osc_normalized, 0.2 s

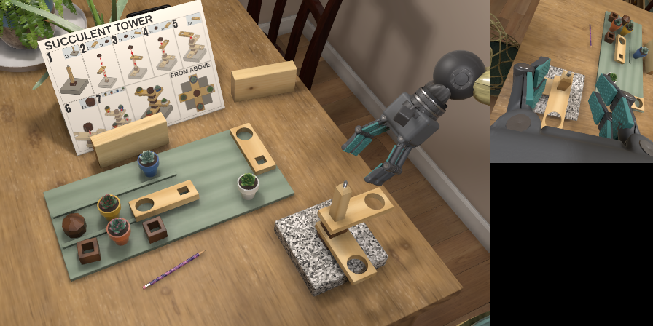R 595 -244 296, 2 67 -74, 100 -1 2, 70. Camera 94 272 1123, 56 -29 -78, -43 -90 2

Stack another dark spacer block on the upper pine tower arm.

[0.083, 0.162, 0.094, 0.012, -0.002, 0.012, -0.25]
